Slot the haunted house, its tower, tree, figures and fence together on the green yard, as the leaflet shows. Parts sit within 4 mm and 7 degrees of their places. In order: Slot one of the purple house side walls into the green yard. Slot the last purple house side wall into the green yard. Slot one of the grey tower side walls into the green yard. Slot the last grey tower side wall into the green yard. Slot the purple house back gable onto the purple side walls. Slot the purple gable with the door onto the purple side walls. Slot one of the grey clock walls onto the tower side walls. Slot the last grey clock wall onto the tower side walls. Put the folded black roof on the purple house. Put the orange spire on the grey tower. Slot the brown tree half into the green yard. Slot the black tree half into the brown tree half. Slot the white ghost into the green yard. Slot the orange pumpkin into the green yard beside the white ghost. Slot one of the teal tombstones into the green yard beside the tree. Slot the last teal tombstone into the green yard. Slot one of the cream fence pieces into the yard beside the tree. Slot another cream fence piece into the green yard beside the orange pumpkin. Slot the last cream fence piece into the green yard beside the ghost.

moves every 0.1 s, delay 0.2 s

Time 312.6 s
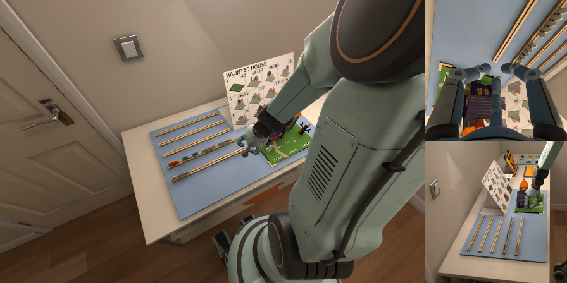C554 R531644348490597524457474587022t500481647i516510646m484509646e538508288

R445504495495501498500
R445505495495500498500
R445506495495500499500
R445507495495501499500
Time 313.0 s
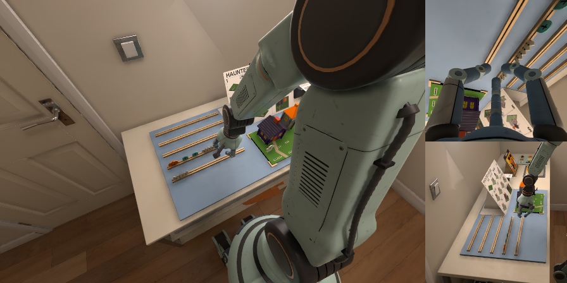C554 R507645346494598516457482588022t500481647i516510646m484509646e530510292

R446507496495501498500
R445507496495500498500
R444507495495500499500
R445508495496500499500
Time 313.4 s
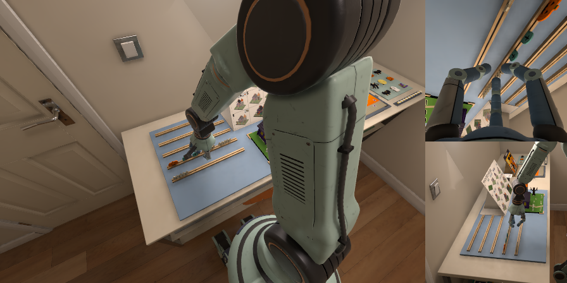C554 R483648344497600509457490590022t500481647i516510646m484509646e518516297

R447509495496500499500
R452510496496500499500
R461510497496500499500
R476511498
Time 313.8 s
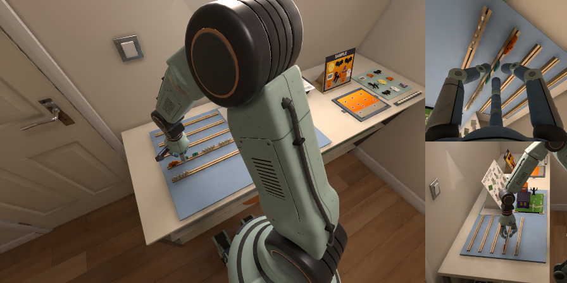C554 R460652342500600503457497590022t500481647i516510646m484509646e504524301

R491510499
R499506500
R500502500
hold
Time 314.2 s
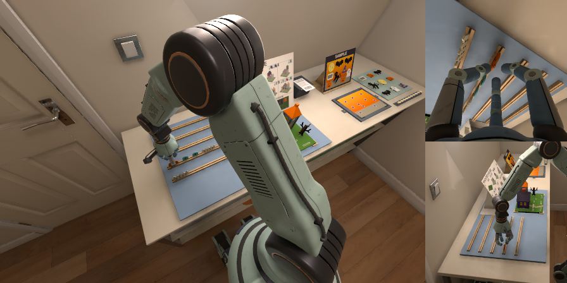C554 R453656341500600501457499590022t500481647i516510646m484509646e499529303

hold
R500509499t500505500i496497500m504498500
R500517499499500501500
R499517499t500505500i496497500m504498500
R500512500t500505500i495498500m504498500
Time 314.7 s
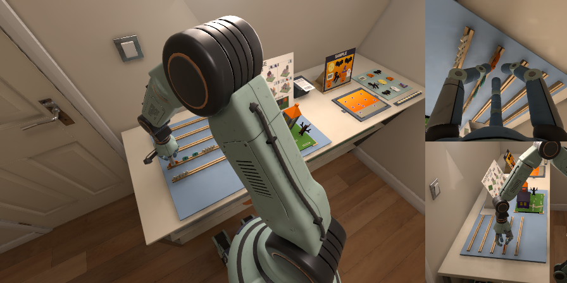C554 R453659341500600501457499590018t500484647i515508647m485509646e498531305

R500507500t500505500i496498500m504498500
Rt500505500i495497500m504497500
Rt500500499i500499500m504497500
R500498500t500499500m504497500
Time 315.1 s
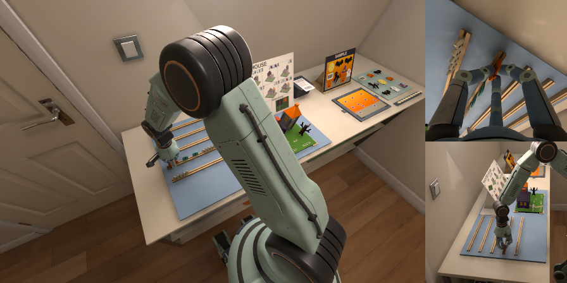C554 R453663341499600500457499590007t500489647i510506647m490507647e496533306

R500492500t500500499m505497499
R501484500t500504498i496497498m502498498
R508471501t500508497i491495496m505496496
R517461502501500500500t500511495i488493493m508494494
